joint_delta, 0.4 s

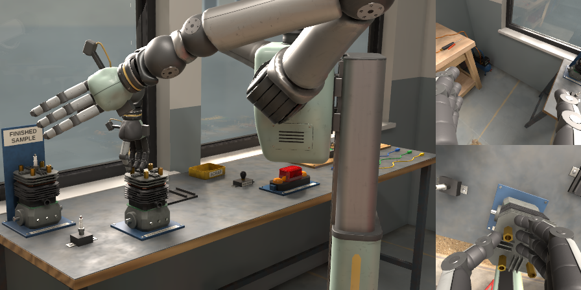R joints 115 34 -125 101 -66 15 -103, 550 -223 203, 1 0 -100, -23 -97 0, 19, tips 0 -19 144, 23 17 147, 0 18 147, -23 17 147. L joints 42 139 -42 142 -12 -1 -146, 470 420 470, 86 -7 -50, -8 -100 0, 126, tips 0 76 145, 23 -74 147, 0 -74 147, -23 -74 147. Torso joints 768. Base. Camera -1 1462 661, 16 -96 -22, -99 -17 1

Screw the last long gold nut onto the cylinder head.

R516490473500522515001491t500504501i500495500m500494500r500495500 L500500501500500501501500i500500500m500500500r500500500 B500500500
